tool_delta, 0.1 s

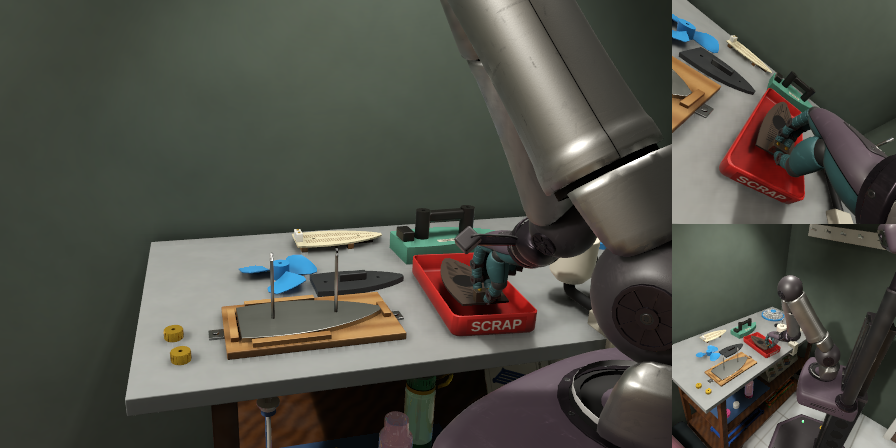R 234 379 803, -2 96 29, -12 -29 95, 9, tips 15 35 124, 24 59 125, 6 60 125, -10 43 56, -22 42 51. Base. Camera 426, 0 32 95, 100 -1 0

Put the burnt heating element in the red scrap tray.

R500494518500500500491t502517494i498491497m500492496r500500500l501499501 B500500500
